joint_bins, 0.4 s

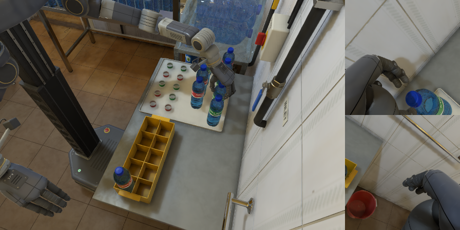R joints 88 63 -50 109 69 -97 2, 400 -430 358, 0 0 -100, 100 0 0, 96, tips 15 -12 123, 21 106 124, 4 106 125, -13 107 122, -28 104 102. L joints 23 71 -58 50 49 -63 9, 718 193 243, 0 0 -100, -98 18 0, 43, tips 15 -17 124, 24 -76 126, 7 -75 125, -10 -41 66, -21 -40 60. Torso joints 729. Base. Camera 790 -457 995, -23 51 -83, 92 40 -1

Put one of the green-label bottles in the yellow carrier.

128 128 128 128 128 128 128 255 128 128 128 128 128 128 128 128 128 128 128 128 128 128 128 128 128 128 126 128 129 127 116 128 128 128 128 128 128 128 128 128 128 128 128 128 128 128 128 128 128 128
